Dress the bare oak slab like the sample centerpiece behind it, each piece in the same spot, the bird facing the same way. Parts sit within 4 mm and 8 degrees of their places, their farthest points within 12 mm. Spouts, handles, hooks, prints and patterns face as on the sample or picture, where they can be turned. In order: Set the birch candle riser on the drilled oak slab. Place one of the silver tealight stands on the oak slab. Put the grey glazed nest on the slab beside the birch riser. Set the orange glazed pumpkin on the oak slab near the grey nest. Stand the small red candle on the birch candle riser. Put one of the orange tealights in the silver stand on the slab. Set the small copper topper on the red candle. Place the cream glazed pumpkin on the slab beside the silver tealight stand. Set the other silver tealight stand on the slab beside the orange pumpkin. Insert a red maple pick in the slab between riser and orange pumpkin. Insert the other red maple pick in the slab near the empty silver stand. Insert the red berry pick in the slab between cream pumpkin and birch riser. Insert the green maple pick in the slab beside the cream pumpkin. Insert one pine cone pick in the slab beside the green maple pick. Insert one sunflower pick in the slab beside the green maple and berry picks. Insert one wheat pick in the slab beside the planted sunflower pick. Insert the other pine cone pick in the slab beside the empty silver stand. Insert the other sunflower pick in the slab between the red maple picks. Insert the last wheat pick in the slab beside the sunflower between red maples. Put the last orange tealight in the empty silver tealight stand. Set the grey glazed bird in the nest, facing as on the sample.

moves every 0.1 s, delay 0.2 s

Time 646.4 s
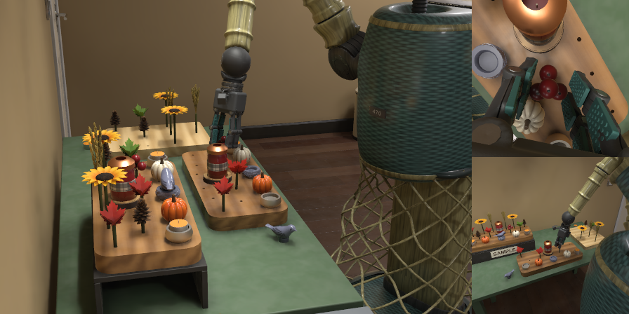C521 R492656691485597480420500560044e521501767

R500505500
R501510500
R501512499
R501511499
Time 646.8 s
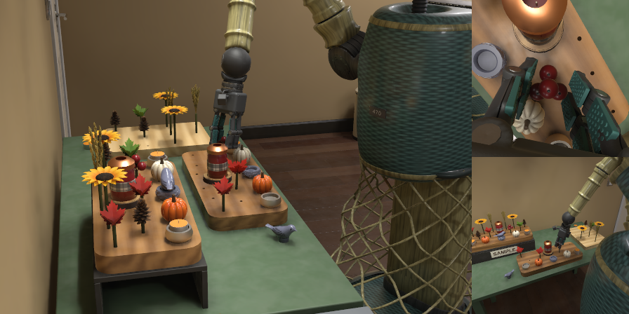C521 R492657691485597480420500560044e521500764

R501508500
R500508499499500500519
R500506498
hold
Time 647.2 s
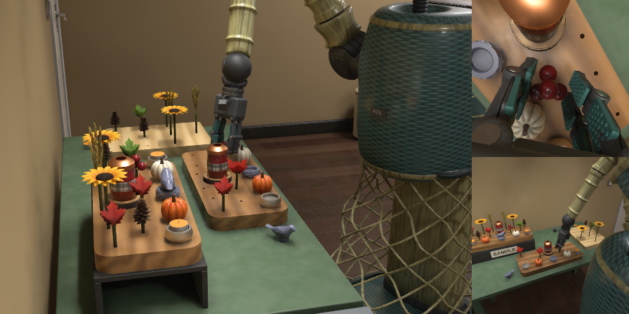C521 R492660692484597480420500560044e522500757

hold
R500497501
R500487501
R500475500e495503551
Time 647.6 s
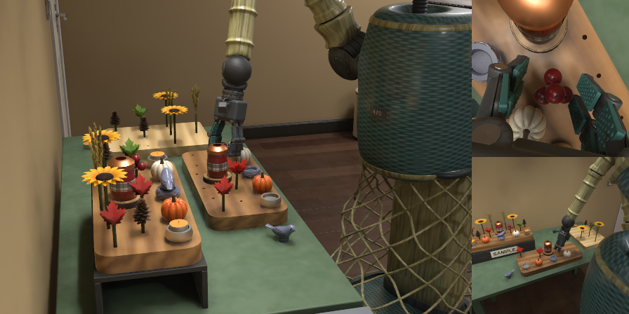C521 R492661691484597479420500560063e522500756

R498461501e498505565
R492454502500501500500e504505564
R480458505500503500500
R467467511500504500500
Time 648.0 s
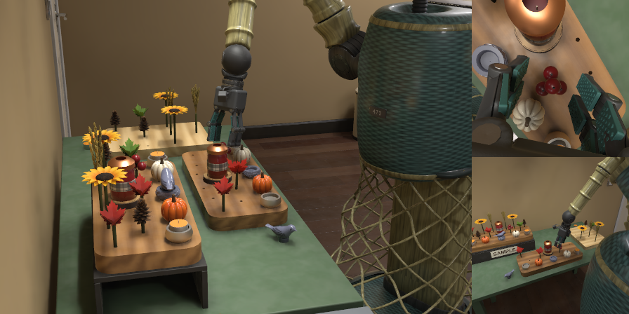C521 R491648692484596479420500560063e522501781

R460478521500506499500
R460487531500507499506e498514537
R463491536500506500500e501513536
R468495537501506501500e504509528
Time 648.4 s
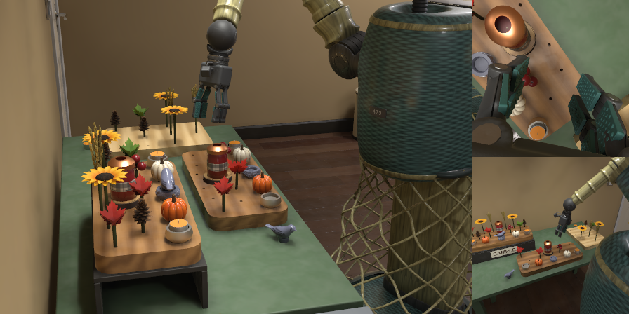C521 R477635699484597480425501566063e522507800

R479499527501504500500e515487494
R487499516501503501500e527467461
R492498510e525469459
R494497508501502501500e516481473
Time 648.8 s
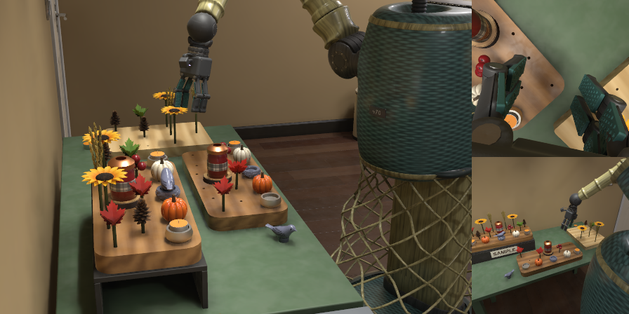C521 R464634713483597481429502571069e528503800

R492498511e509489484
R490501513500502500500e506493489
R491501512e505495492
R490499513501502501500e505495493
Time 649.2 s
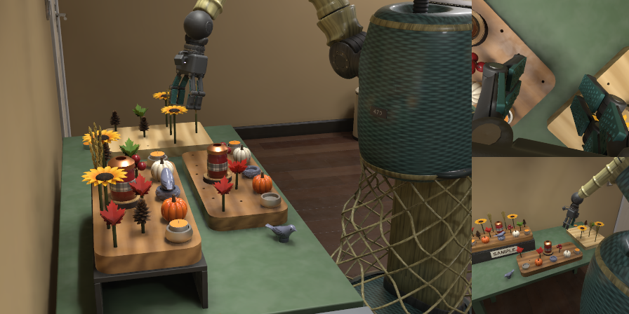C521 R461633717482597482431500572069e533497792

R482498525500504501500e505495493
R473500538500505500505e503497495
R469500543500506500500e500501501
R470500544501506500500e497504507
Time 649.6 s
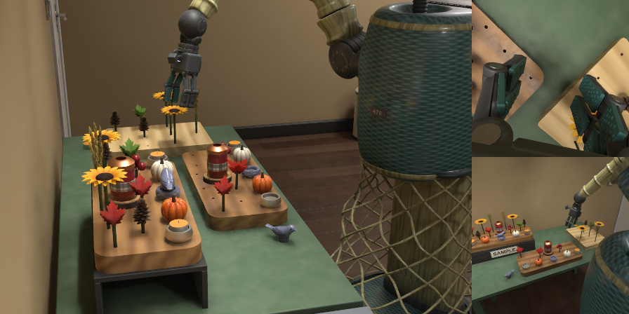C521 R454633726480596483435500576069e534496790

R470499544501506500500e495505509
R469500543501506501506e493507510
R469501542501506501500e492508512
R471501543500506500500e491510513
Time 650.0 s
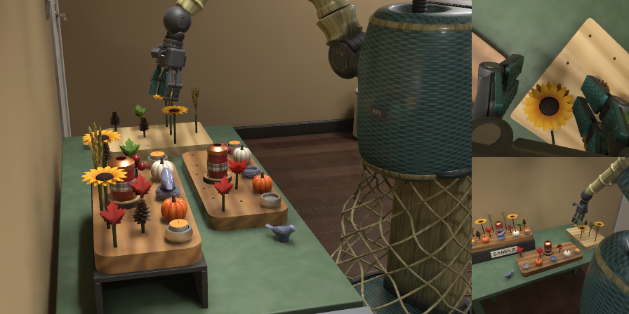C521 R440633745479597484442501581077e532498795

R472502544500506500500e491511515
R474504544501507501500e490512516
R476508545501507501500e489509507
R481513545501506500500e488509502
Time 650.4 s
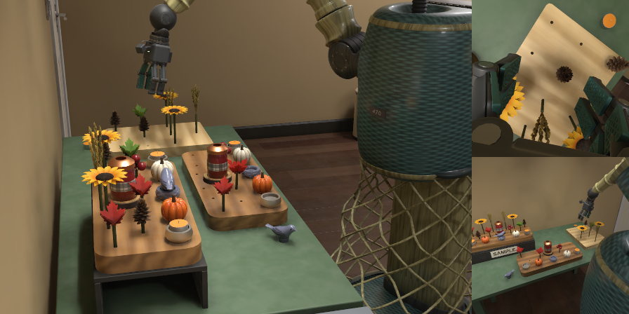C521 R427634765478597486449501586080e528504803

R490521543501506500500e488508498
R497525538500506501500e489508499
R499524525501504501500e489508501
R499518512501502500500e490508501
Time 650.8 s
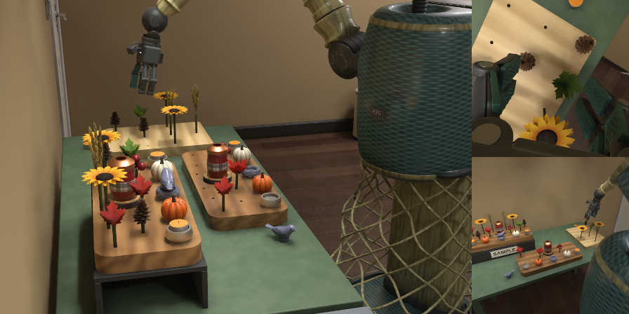C521 R420642784477597489458501591080e523508804

R500509504
R501502500
hold
hold
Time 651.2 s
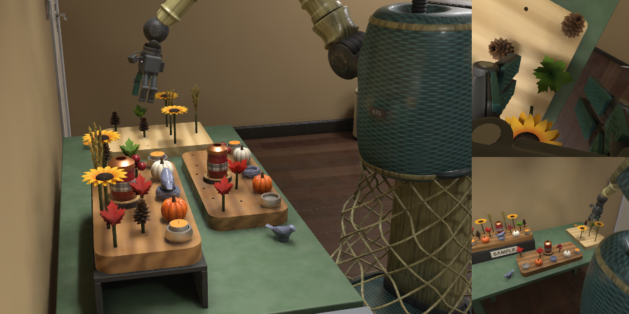C521 R419648789477597489460500592080e520510805

hold
hold
R500499499
hold
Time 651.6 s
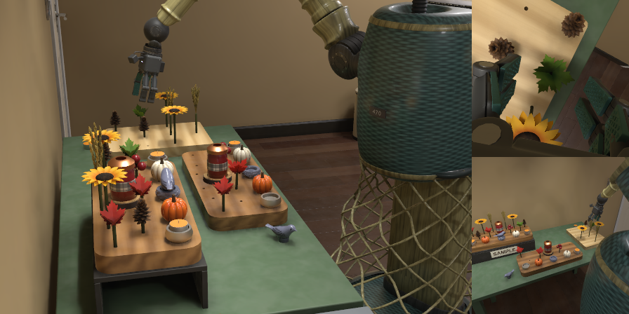C521 R419648789477597490460500592080e520510804

hold
R501499499
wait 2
R499507500
R496517500
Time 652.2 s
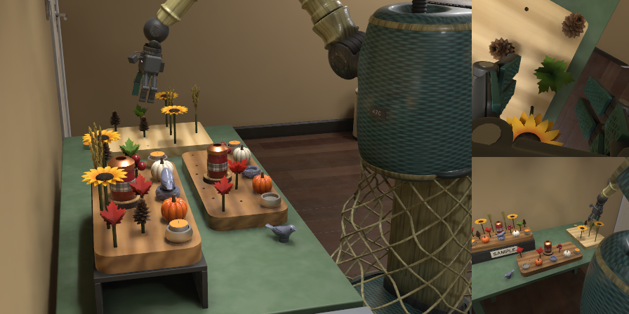C521 R419648789477597490460500592080e520510804

R495522499
R495521498
R497515498
R499508499500500501500
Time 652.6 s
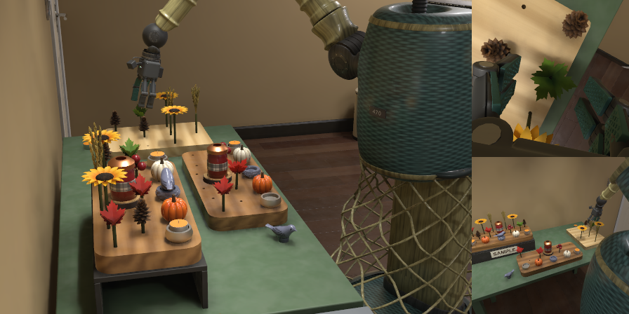C521 R417656789477597490460500592080e514515804

R500503499
hold
hold
R501499499500500500460
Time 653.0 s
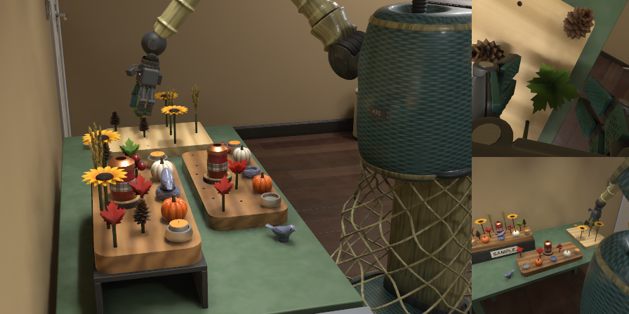C521 R417659789476597490460500592080e512516804

R501499499500500500460
R500499500500500500460
R500499500500500500460
R501499500500500500490
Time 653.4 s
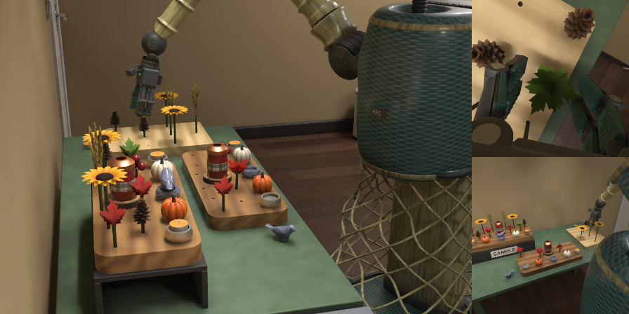C521 R417659788476597490460500592058e513516804

R501499500500500500490
R501499500500500500490
hold
hold
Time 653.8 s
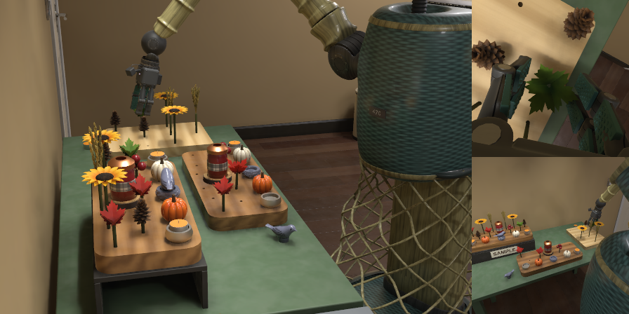C521 R417659788476597489460501592058e513516805

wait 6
R501488500
R501477499
R500468496501499501500
R498465490501497501500
